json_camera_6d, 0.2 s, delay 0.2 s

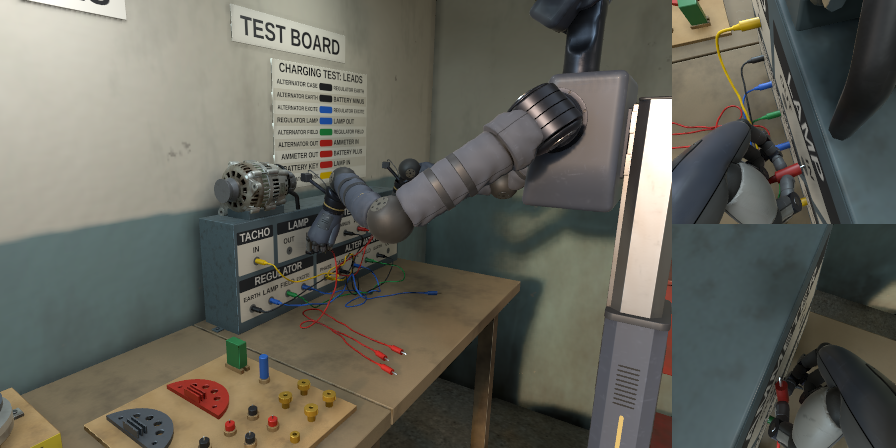R 150 1 1538, -67 75 -1, 45 41 79, 1, tips 19 35 106, 19 57 108, 7 45 62, -10 43 55, -22 42 50. L -55 67 1253, -7 57 82, 45 -71 54, 0, tips 21 -35 106, 18 -56 108, 7 -45 63, -10 -43 55, -22 -42 50. Base. Camera 496, 0 -98 -21
{"right": {"position": [0.150, 0.001, 1.538], "rotation": [-0.593, -0.524, 0.611, 0.452, 0.412, 0.791], "gripper": 0.001, "thumb": [0.019, 0.035, 0.106], "index": [0.019, 0.057, 0.108], "middle": [0.007, 0.045, 0.062], "ring": [-0.010, 0.043, 0.055], "little": [-0.022, 0.042, 0.050]}, "left": {"position": [-0.055, 0.067, 1.253], "rotation": [-0.889, -0.408, 0.208, 0.452, -0.710, 0.539], "gripper": 0.000, "thumb": [0.021, -0.035, 0.106], "index": [0.018, -0.056, 0.108], "middle": [0.007, -0.045, 0.063], "ring": [-0.010, -0.043, 0.055], "little": [-0.022, -0.042, 0.050]}, "base": [0.000, 0.000, 0.000]}

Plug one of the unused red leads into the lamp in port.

{"right": {"position": [0.149, 0.002, 1.539], "rotation": [-0.594, -0.522, 0.612, 0.453, 0.412, 0.791], "gripper": 0.000, "thumb": [0.020, 0.046, 0.101], "index": [0.022, 0.045, 0.100], "middle": [0.007, 0.045, 0.062], "ring": [-0.010, 0.043, 0.055], "little": [-0.021, 0.042, 0.051]}, "left": {"position": [-0.069, 0.062, 1.260], "rotation": [-0.881, -0.425, 0.208, 0.467, -0.706, 0.532], "gripper": 0.000, "thumb": [0.021, -0.060, 0.089], "index": [0.024, -0.033, 0.088], "middle": [0.007, -0.045, 0.062], "ring": [-0.010, -0.043, 0.055], "little": [-0.022, -0.042, 0.050]}, "base": [0.000, 0.000, 0.000]}
